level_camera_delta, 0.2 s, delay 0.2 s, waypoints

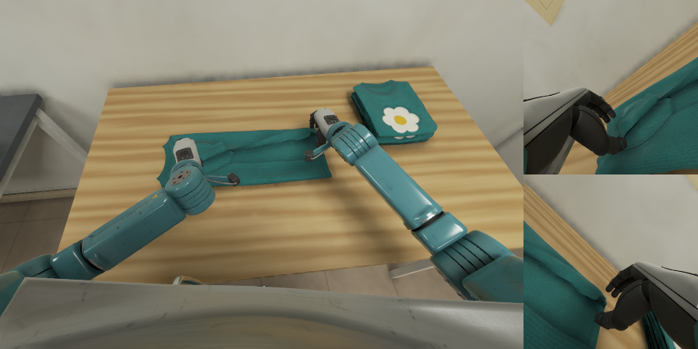R 159 548 461, -3 95 31, -10 -31 95, 42, tips 15 19 124, 21 75 125, 4 75 125. L -183 535 355, -15 93 33, 38 36 -85, 41, tips 15 -19 124, 21 -75 125, 4 -75 125. Base. Camera 1401, 0 86 51, 100 0 0

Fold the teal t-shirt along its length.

R499499498499500500501t500500500i500500500m500500500 L501499498500500500501t500500500i500500500m500500500 B500500500
